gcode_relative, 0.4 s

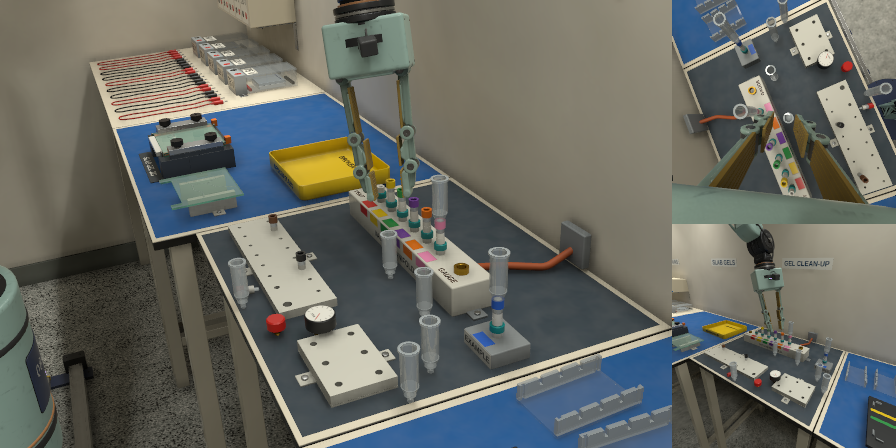R 718 -251 165, 0 -25 -97, -86 50 -13, 41. Base. Camera 307 -1204 600, 29 85 -44, 93 -35 -7

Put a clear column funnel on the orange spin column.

G91 G1 X-4.5 Y-3.4 Z-36.0 A11.0 B-0.8 C-11.2 S41.0
